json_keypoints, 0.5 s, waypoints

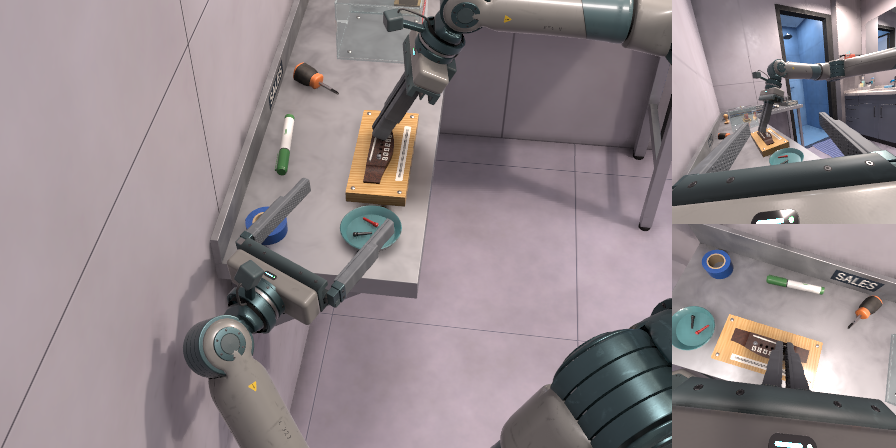R 749 152 45, 19 41 -89, 90 -43 0, 6. L 541 317 124, 47 -88 8, -88 -47 0, 128. Camera -264 670 1014, 64 -27 -72, -43 -90 -4
{"right": {"points": [726.2, 102.0, 151.9, 737.6, 157.4, 45.2, 761.2, 146.2, 45.1]}, "left": {"points": [484.7, 422.7, 114.0, 476.1, 282.4, 123.8, 606.5, 352.5, 124.3]}}

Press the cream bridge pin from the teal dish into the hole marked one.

{"right": {"points": [724.4, 100.3, 158.1, 729.0, 158.7, 51.4, 766.1, 141.2, 51.3]}, "left": {"points": [484.8, 422.5, 113.8, 475.9, 282.2, 123.6, 606.4, 352.0, 124.4]}}
